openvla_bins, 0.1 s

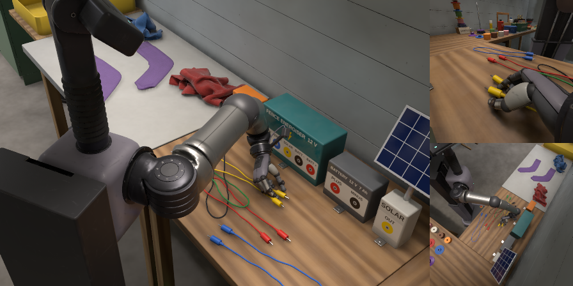R 182 139 1359, 61 79 9, -58 52 -63, 14, tips 14 20 105, 13 58 106, 5 37 62, -9 34 55. Base. Camera 974, 0 -78 -63

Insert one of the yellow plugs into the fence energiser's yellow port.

128 128 128 128 128 128 22 128 128 128 128 128 128 128 128 128 128 128 128 128 128 128
